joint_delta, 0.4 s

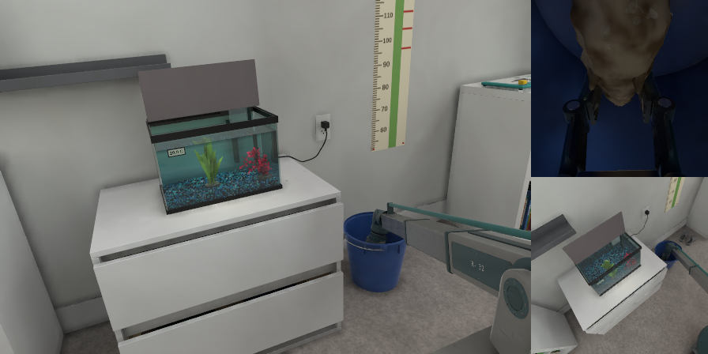R joints 22 67 292 287 17 -80 34, 918 -286 74, -8 35 -93, -88 -47 -10, 35. Torso joints 198. Camera -176 530 1061, 88 -30 -37, -35 -93 -8

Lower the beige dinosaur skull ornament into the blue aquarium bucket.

R500497501501499504499485
